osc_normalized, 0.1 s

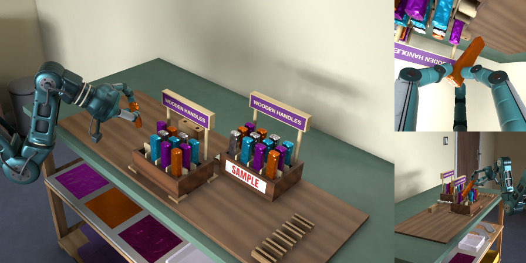R 537 24 241, 65 52 -56, -51 84 19, 21, tips 0 -22 151, 9 5 150, -20 12 151. Base. Camera 436 -1001 834, 23 80 -55, 96 -26 2

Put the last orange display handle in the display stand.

[0.045, 0.016, 0.015, -0.184, -0.061, 0.118, 0.92, 0.000, 0.006, -0.006, 0.000, 0.000, 0.000, 0.000, 0.000, 0.000, 0.000, 0.000, 0.000]
